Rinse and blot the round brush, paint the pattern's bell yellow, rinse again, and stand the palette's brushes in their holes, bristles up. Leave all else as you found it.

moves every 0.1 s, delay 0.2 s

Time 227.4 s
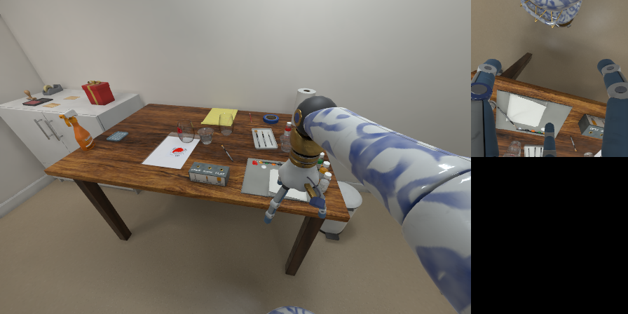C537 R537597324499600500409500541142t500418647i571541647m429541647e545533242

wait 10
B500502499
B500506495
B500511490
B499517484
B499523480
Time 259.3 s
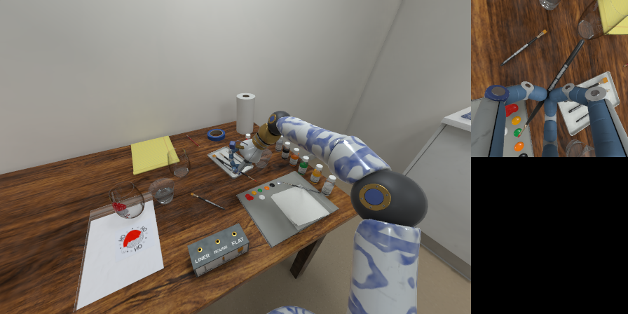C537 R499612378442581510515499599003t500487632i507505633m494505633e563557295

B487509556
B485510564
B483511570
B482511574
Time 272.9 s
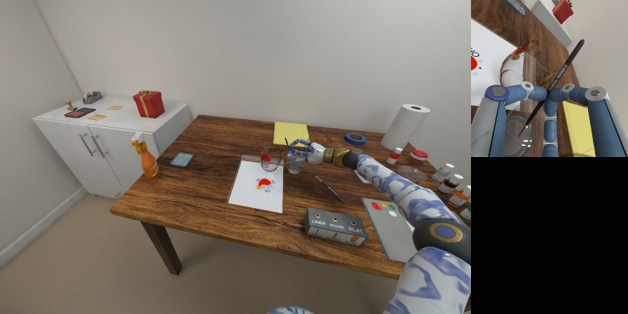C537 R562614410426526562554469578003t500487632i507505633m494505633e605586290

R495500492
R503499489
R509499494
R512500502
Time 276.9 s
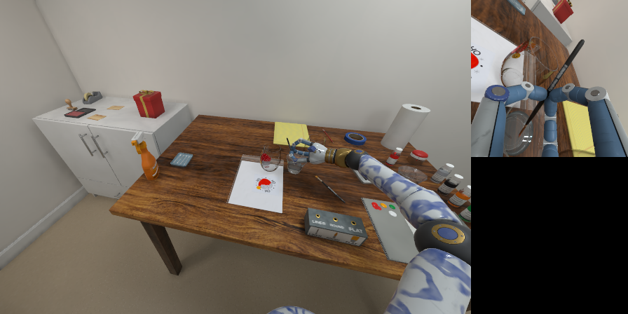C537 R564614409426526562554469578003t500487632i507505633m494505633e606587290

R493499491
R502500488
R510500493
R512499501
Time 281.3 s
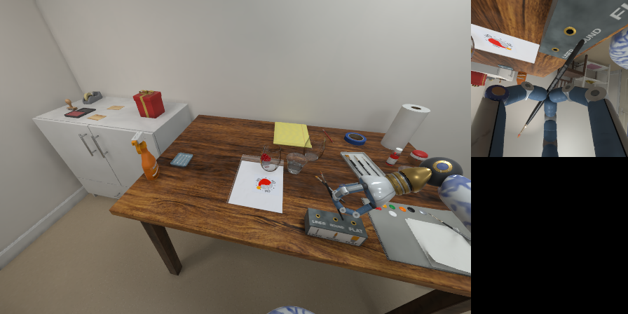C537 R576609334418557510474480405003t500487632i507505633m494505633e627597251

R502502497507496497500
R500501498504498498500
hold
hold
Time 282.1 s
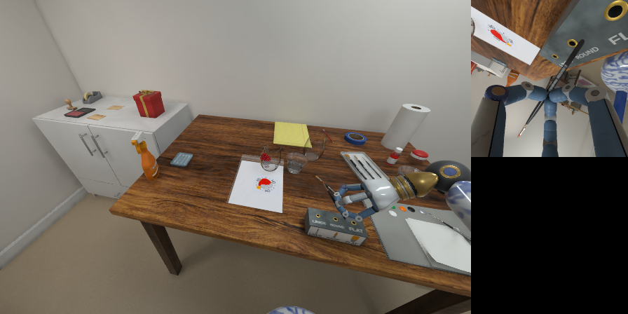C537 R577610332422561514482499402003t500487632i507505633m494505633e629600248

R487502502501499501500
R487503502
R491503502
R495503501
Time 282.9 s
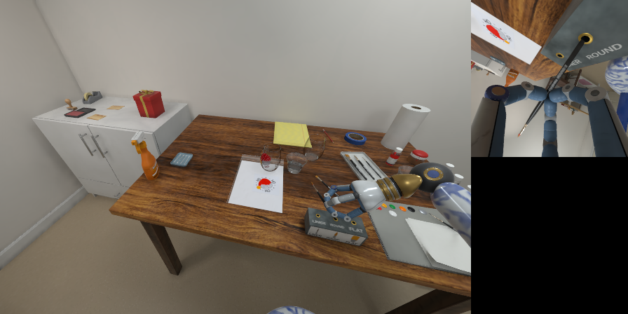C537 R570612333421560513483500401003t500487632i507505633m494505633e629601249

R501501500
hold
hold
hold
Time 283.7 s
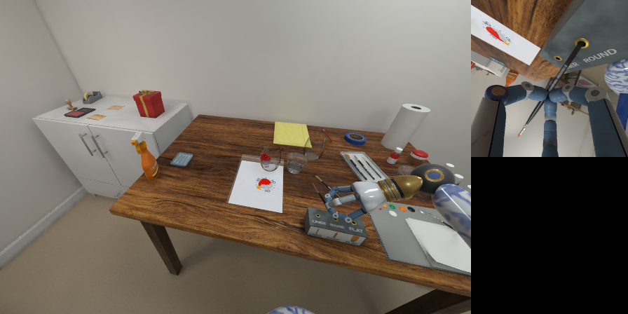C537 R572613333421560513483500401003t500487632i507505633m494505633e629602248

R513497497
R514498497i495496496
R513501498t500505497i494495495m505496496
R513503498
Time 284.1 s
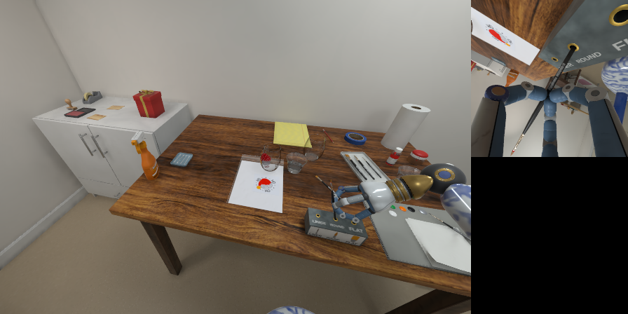C537 R576612332421560513483500401003t500487633i507505633m494504632e629602248

R511505498500501500500
R508507498
R505509499
R503511500
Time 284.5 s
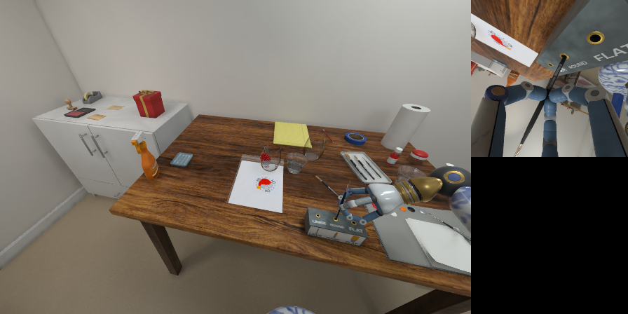C537 R581613331421560514482500402003t500487633i506505633m494504632e629603246

R501511500
R500510500
R500507500
R500505500
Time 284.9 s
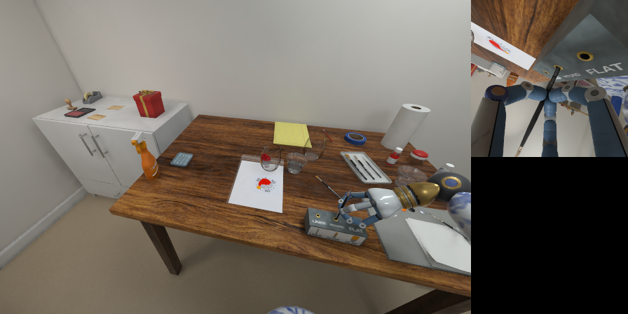C537 R583618331421560514482500402003t500487633i507504633m494505632e630605245

hold
hold
hold
Rt500503498i497498498m503498498
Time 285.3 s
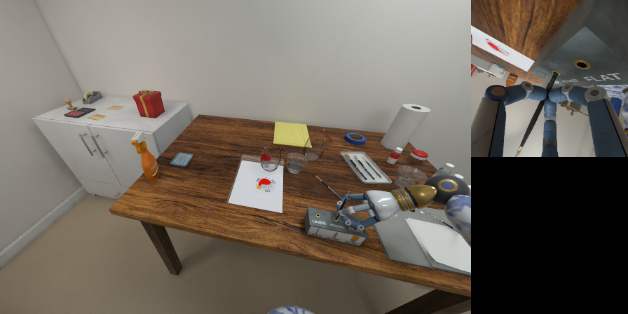C537 R583620331421560514482500402003t500487633i507504633m494505632e630606245

Rt500500499i499500500m501500500
Rt500499500i501500500m499500500
Rt500498500i502501500m498501500
Rt500497500i502501499
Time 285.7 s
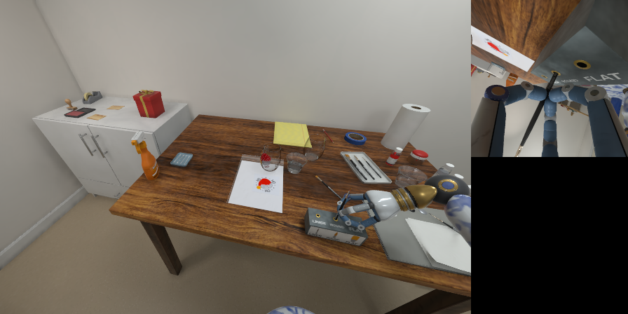C537 R583620331421560514482500402003t500487633i507504633m494505633e630606245

Rt500496500i504503500m496502500
Rt500494500i507504500m492504500
Rt500497500
Rt500499500
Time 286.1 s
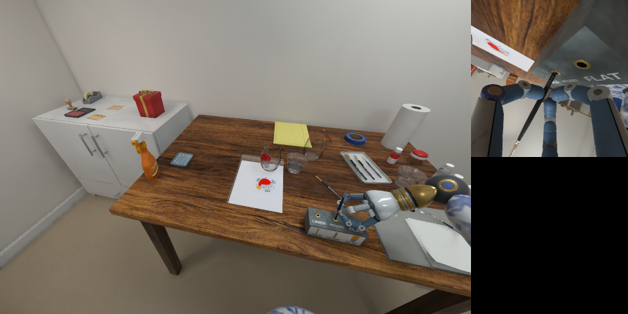C537 R583620331421560514482500402009t500483633i509506633m492506633e630606245

Rt500501500i502501500m497501500
hold
Rt500501500
hold
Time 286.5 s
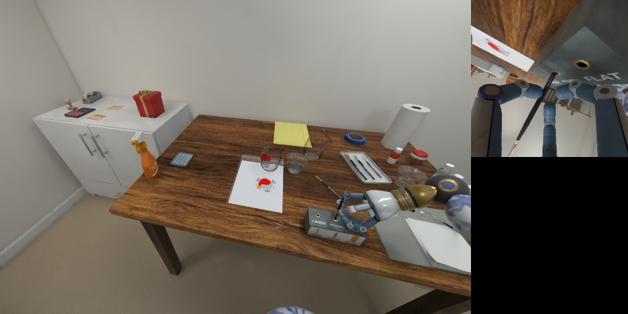C537 R583620331421560514482500402021t500481633i515509633m485509633e630606245

hold
R503498499
R507495499
R513492499499501499500
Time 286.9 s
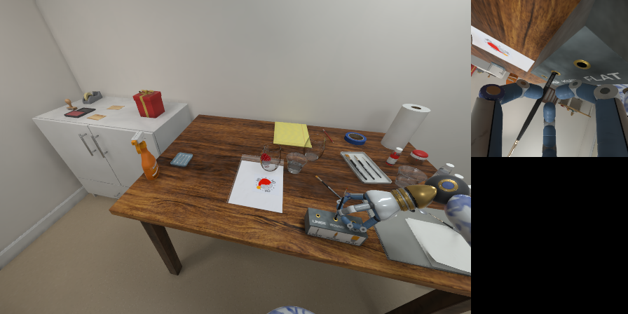C537 R583620331421560514482500402021t500481633i516509633m484509633e630606245

R518490500498502498500
R522492505496505495500
R522495511493509492500
R519499518491511490500
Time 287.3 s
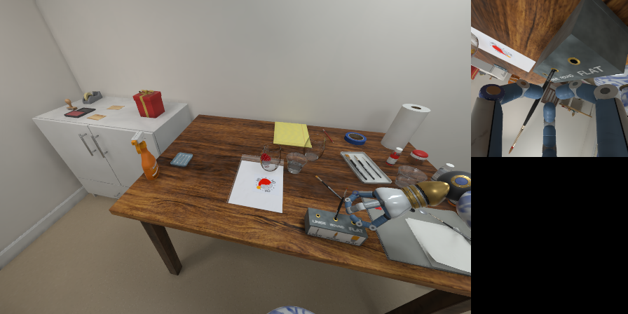C537 R589617331423562515480498402021t500481633i516509633m484509633e630604245

R516502523491512489500
R512504527491513489500
R510504528492514488500e490481522
R508505529492514488500
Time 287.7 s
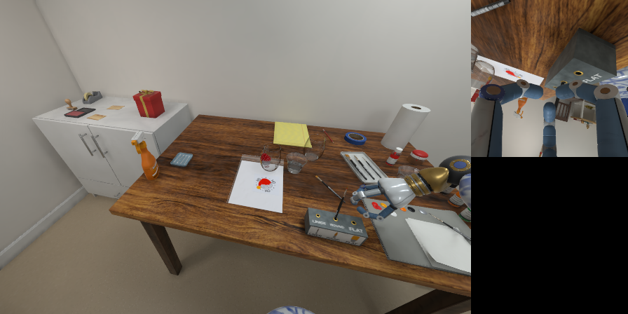C537 R598617339435574517463489408021t500481633i516509633m484509633e627594250

R506507530492514489500
R504507529492514489500
R503507527492514488500
R502507526492514488500
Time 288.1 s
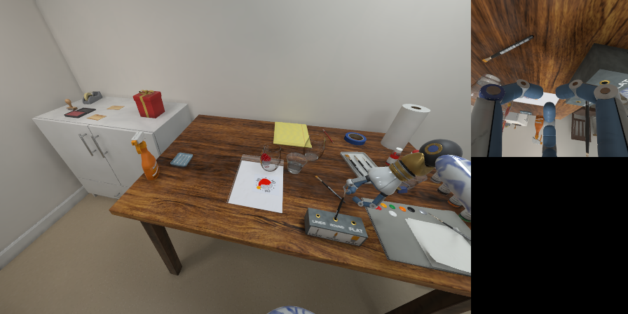C537 R602620352452586518444485419021t500481633i516509633m484509633e622587261

R501507525492514489500
R501507523492514489500
R500507520493514488500
R499507518493514488500
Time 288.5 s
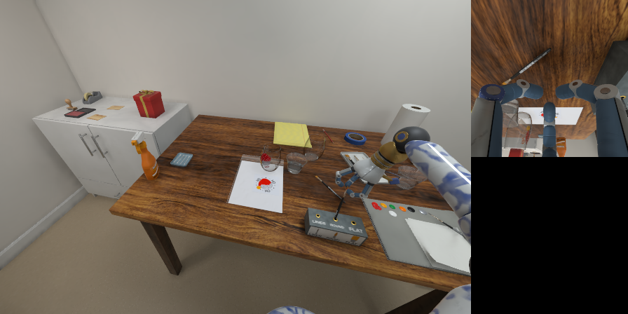C537 R603624362469594514426486434021t500481633i516509633m484509633e614580273

R499507516493514489500
R498507515493513489500
R498506512493512490500
R498505509495509492500
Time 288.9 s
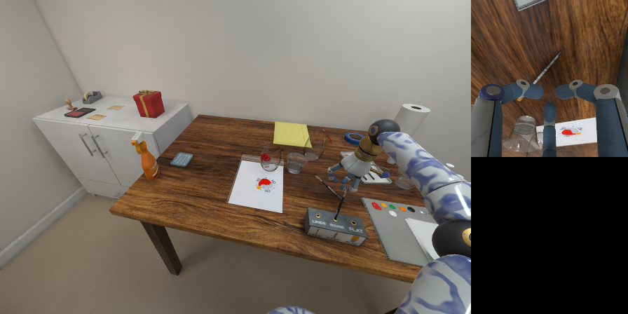C537 R604627369486599508414491450021t500481633i516509633m484509633e605578284

R499503506497506495500
R499501503499503497500
hold
R500500499
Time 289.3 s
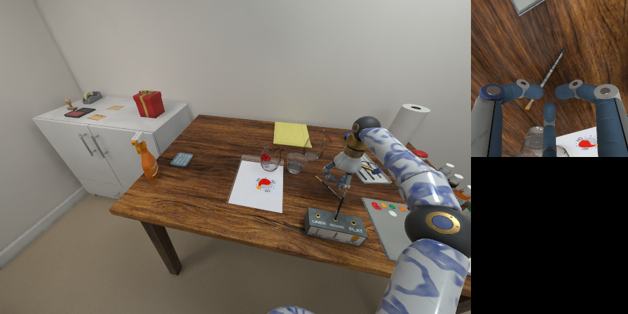C537 R603629373498600500407498464021t500481633i516509633m484509633e598578292

hold
R500500500
R500504502
R499509503
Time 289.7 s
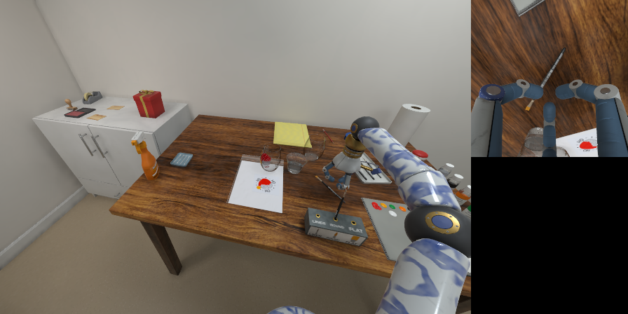C537 R603630373499600500407499464021t500481633i516509633m484509633e598578293

R498517506
R497522508e503513507
R497523507
R498521505
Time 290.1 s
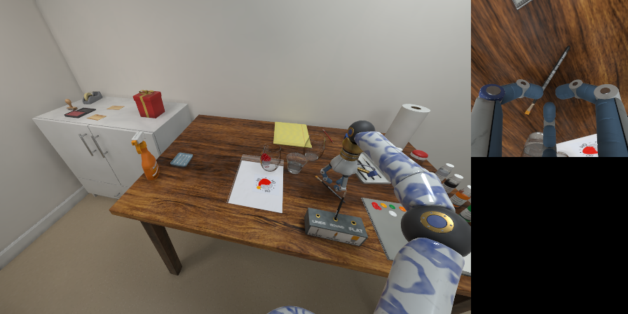C537 R603635375499600500407499464021t500481633i516509633m484509633e598580294

R499516503500500500500
R500511502
R500506501
R500503500
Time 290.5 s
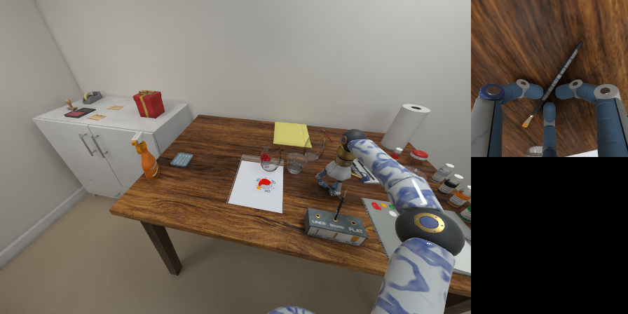C537 R602644377499600500407499464021t500481633i516509633m484509633e599584296

hold
hold
Rt500505500i496497500m504498500
hold
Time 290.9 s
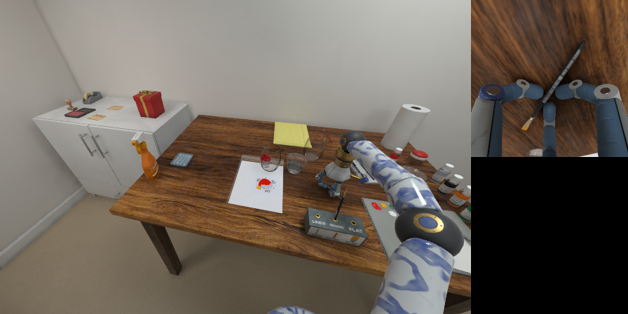C537 R602645377499600500407499464021t500482633i516509633m484509633e599585296

Rt500505500i496498500m504498500
Rt500504500i496498500m504498500
Rt500499500i496498500m504497500
Ri496497500m504497500
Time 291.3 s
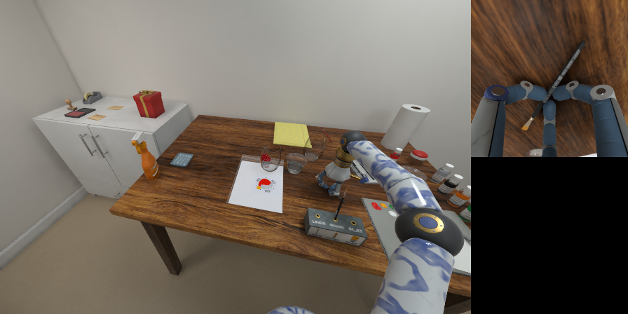C537 R602645377499600500407499464012t500486632i512507632m487508632e599585296

Ri496497500m504497500
Ri496497500m504497500
R500500500i496497500m504497500
Ri498499500m503498500
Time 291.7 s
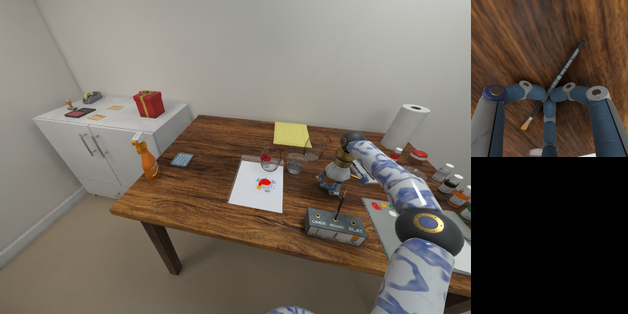C537 R602644377499600500407499464007t500485633i508505633m492505633e599585296

Rt500504498i497498497m503498497
R501501499i496498496m504498496
Rt500505498i495497496m505497496
hold
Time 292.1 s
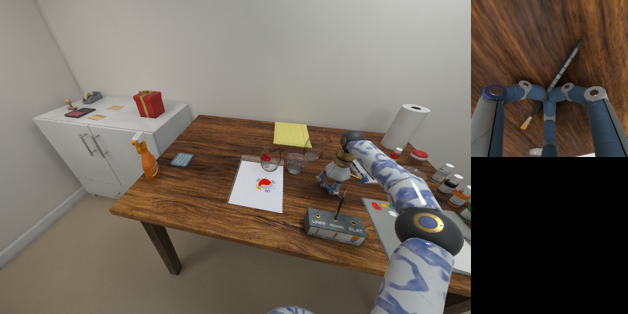C537 R602644377499600500407499464005t500485633i507504633m493504633e599585296

hold
R500499500
R500497500t500504498
R500493500
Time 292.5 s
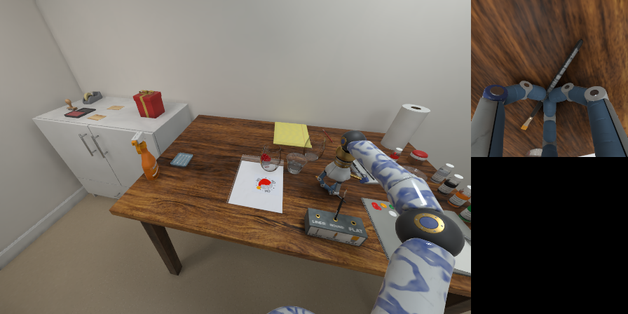C537 R602644377499600500407499464004t500486633i507504633m493504633e599585296

R499488500
R499483500
R500481500
R500485500
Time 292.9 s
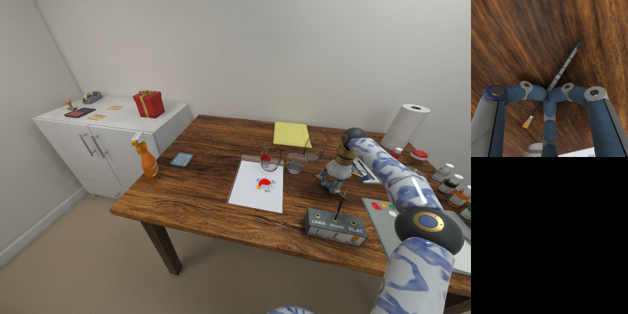C537 R602641377499600500407499464004t500486633i507504633m493504633e598584296

R500489500
R500494500
hold
hold
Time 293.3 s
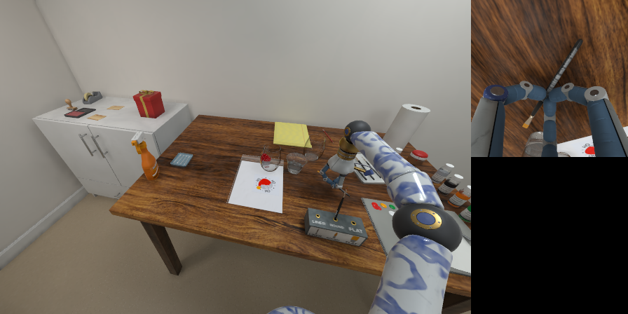C537 R602635377499600500407499463004t500486633i507504633m493504633e596581296

hold
R499496501501502499500
R498492503502504498500
R495486504505506497500
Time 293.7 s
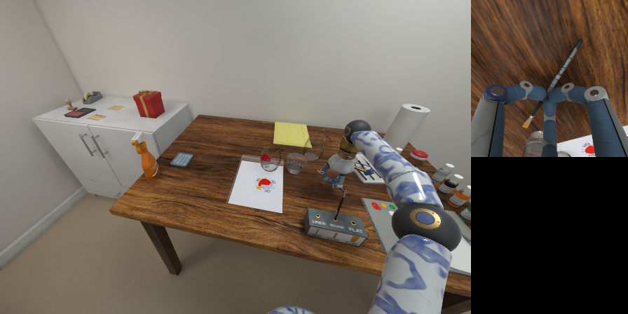C537 R602634377499600500407499464004t500486633i507504633m493504633e596581297

R493483505507509496500
R491481505508511496500
R490484506508510496500
R491488505506508497500
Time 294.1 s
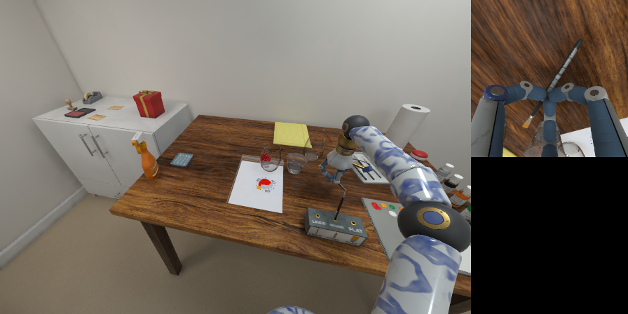C537 R600628379504600508403506475004t500486633i507504633m493504633e595577294

R494492503504505499500
R498496502502502500500
hold
R500500500
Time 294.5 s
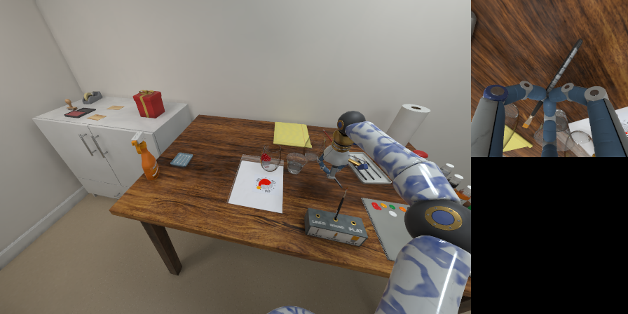C537 R597624382509598515402511486004t500486633i507504633m493504633e593572292

hold
hold
B499497502
B497491506
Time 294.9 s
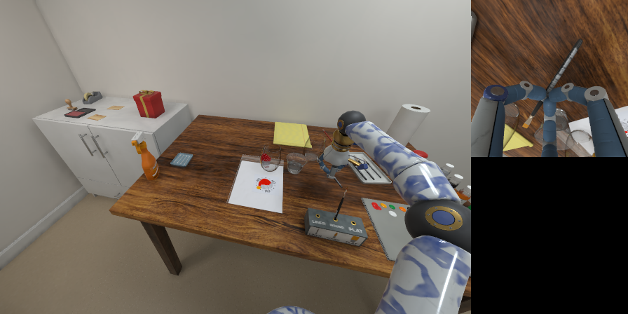C537 R597623382509598515402511486004t500486633i507504633m493504633e593571291

B495484510
B494478513
B493472517
B491467521
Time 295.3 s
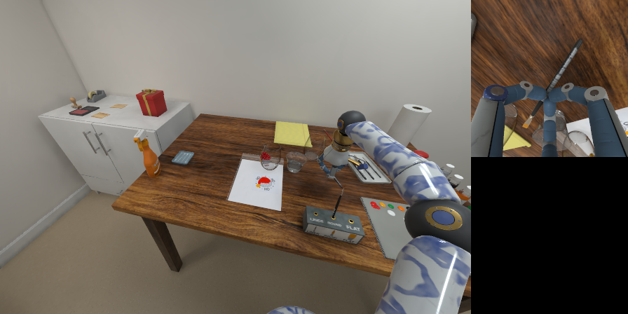C537 R597623382509598515402511486004t500486633i507504633m493504633e593571292

B489462524
B488457526
B487453529
B486449531
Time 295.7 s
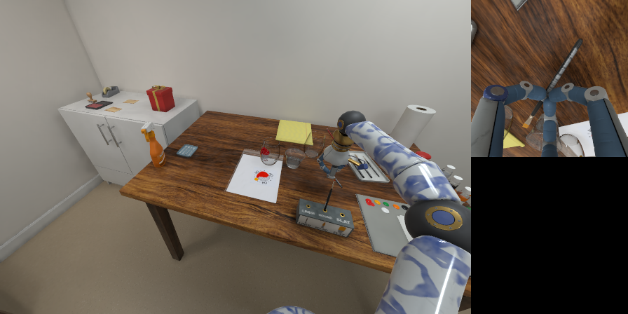C537 R597623382509598515402511486004t500486633i507504633m493504633e593571291

B486447533
B486445534
B485444535
B485443536
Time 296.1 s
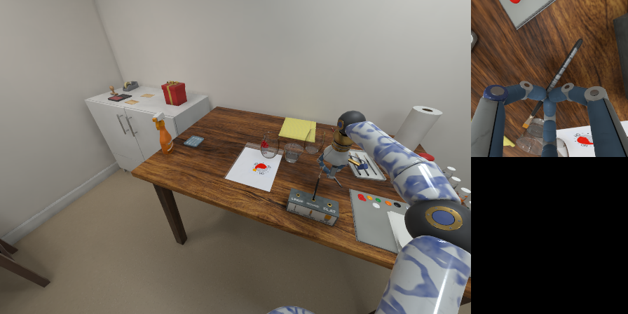C537 R597623382509598515402511486004t500486633i507504633m493504633e592571293

B485443535
B485444534
B485446533
B486449532
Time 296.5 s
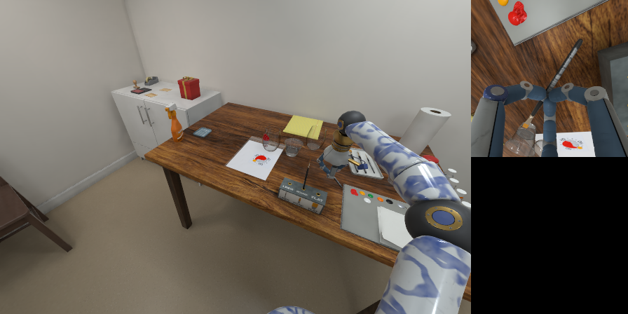C537 R597624382509598515402511486004t500486633i507504633m493504633e592571293

B487452530
B488455528
B489459525
B490465522
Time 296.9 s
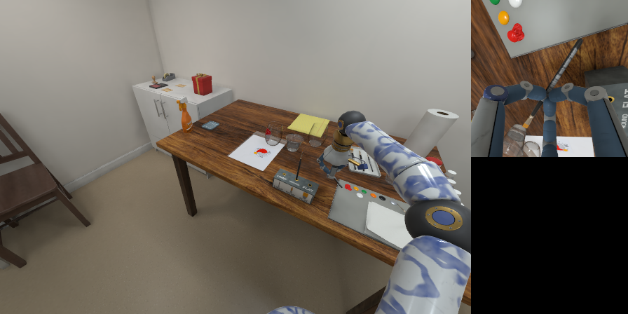C537 R597623382509598515402511486004t500486633i507504633m493504633e592571293

B492471519
B493476515
B495481511
B497488507
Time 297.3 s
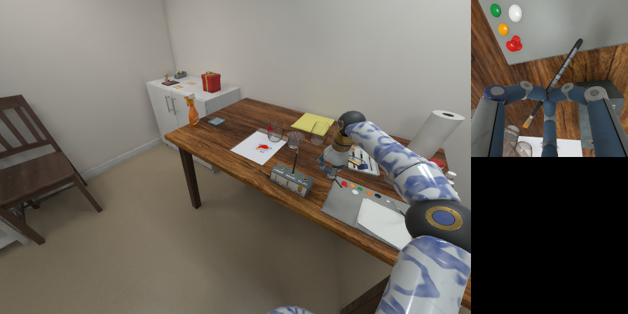C537 R597623382509598515402511486004t500486633i507504633m493504633e593571292

B499495504
hold
hold
hold
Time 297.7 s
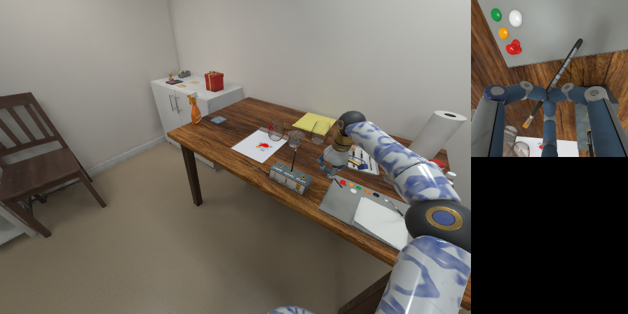C537 R597623382509598515402511486004t500486633i507504633m493504633e593571291

R498497501502502500500
R495494502504504499500
R490489503506508499500
R486486504509511499500
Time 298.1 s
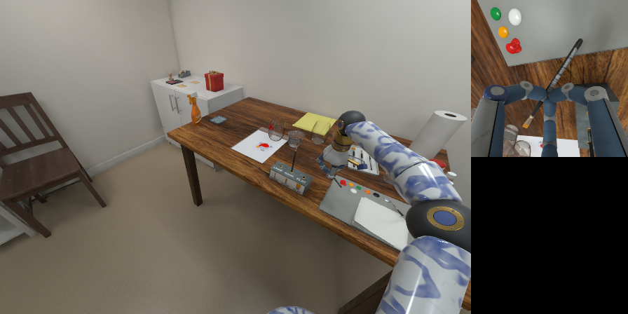C537 R596623382509598517401512488004t500486633i507504633m493504633e593571291

R484485505511512499500
R483486506512512499500
R482487506513512499500
R483488505514513500500
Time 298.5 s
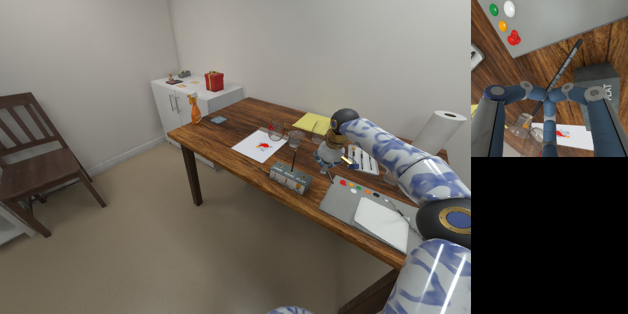C537 R590617384515595528401514506004t500486633i507504633m493504633e591565287

R484490504514512500500
R485492505514511500500
R486493504514511500500e491487489
R488495503514511500500
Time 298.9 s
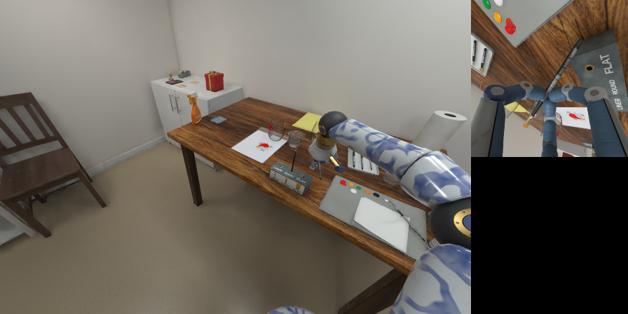C537 R583612387523587543404512527004t500486633i507504633m493504633e587557281

R489497503515510500500
R490499503515510500500
R492501502514509500500
R494502501513507500500
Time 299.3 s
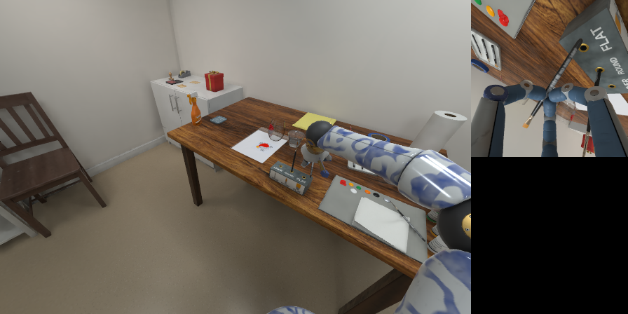C537 R578610389531577556410504544004t500486633i507504633m493504633e582551277

R496502500510505500500
R497502500506504500500
R499502501
hold
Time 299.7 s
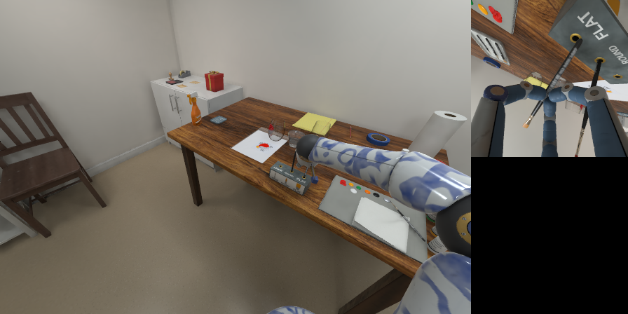C537 R576611390537566565415497553004t500486633i507504633m493504633e576547274

R500500500
hold
hold
hold
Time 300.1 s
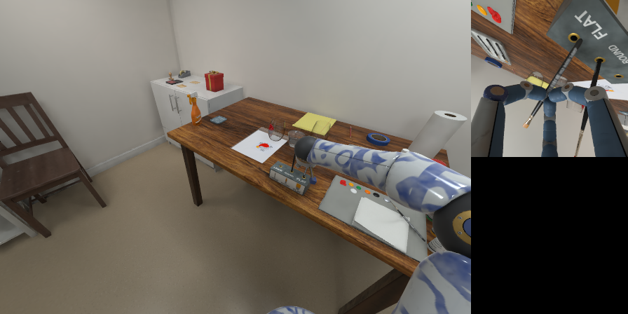C537 R576611390538566565416496554004t500486633i507504633m493504633e575547275

R502501503
R504503506
R506506509
R507507511
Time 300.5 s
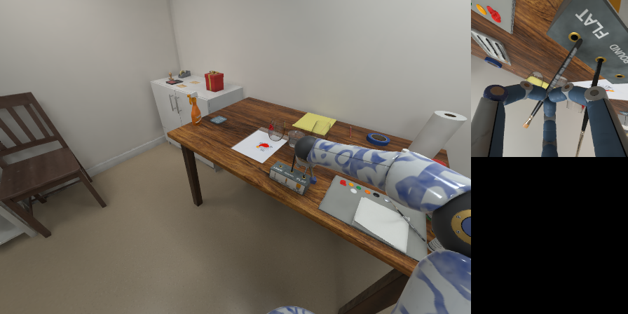C537 R576612391538566565416496554004t500486633i507504633m493504633e576547275

R506507509
R503505504
R500504500
R499504499
